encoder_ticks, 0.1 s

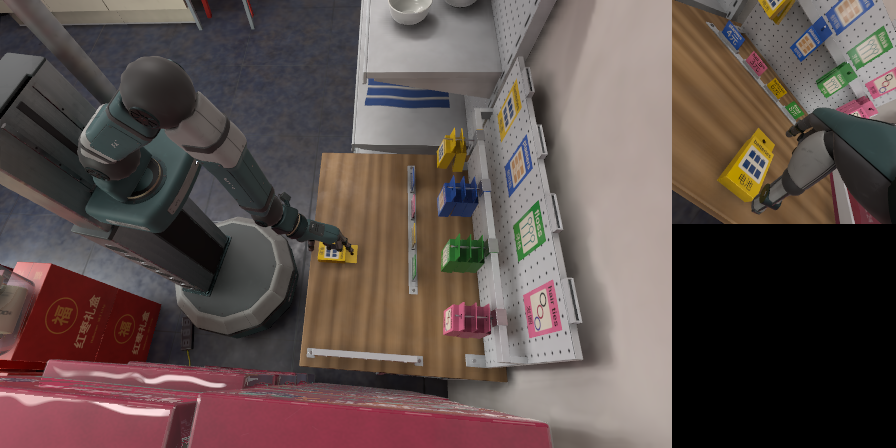R joints 2 43 132 -38 -12, 527 -11 74, 13 -13 -98, 99 12 11, 67, tips 15 -9 124, 15 103 125, 7 43 74. Torso joints 650. Base. Camera 679 -317 981, -16 38 -91, 97 22 -7
2074,2534,3544,1612,1914,67,15,-9,124,15,103,125,7,43,74,650,0,0,2048

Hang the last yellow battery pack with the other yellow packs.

2078,2544,3509,1693,1898,68,15,-9,124,15,103,125,7,43,74,650,0,0,2048
